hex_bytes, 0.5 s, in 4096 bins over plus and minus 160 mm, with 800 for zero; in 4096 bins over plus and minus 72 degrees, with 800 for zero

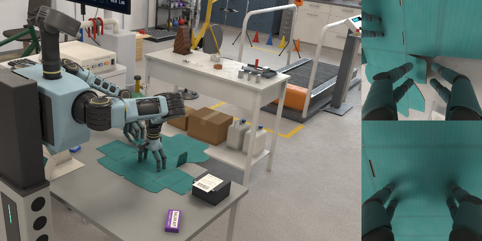R -70 953 1608, 0 100 0, -77 0 64, 103, tips 19 -59 131, 19 60 131, -19 60 131, -19 -59 131. L -165 932 1814, 33 90 -28, -69 44 57, 33, tips 19 25 131, 19 -24 131, -19 -25 131, -19 25 131. Base. Camera 968, 3 41 91, 100 -7 0

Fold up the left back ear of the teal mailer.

80080080080080080036B8008008008007E97FF8007F680A80080480F8035D5775800800800B0E800800800800800800800800800800800800800800800
